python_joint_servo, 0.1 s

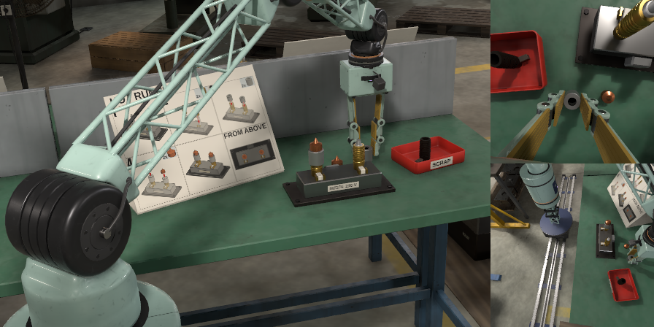R joints 47 63 58 0 59 -45, 728 -749 889, 0 0 -100, 4 100 0, 37. Torso joints 144. Camera -969 -83 1691, 89 -17 -42, -22 -97 -7
arm.servo_j([0.820, 1.095, 1.015, -0.002, 1.034, -0.780])
arm.gripper.move(0.037)
torso.move(0.144)

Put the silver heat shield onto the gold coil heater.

arm.gripper.move(0.028)
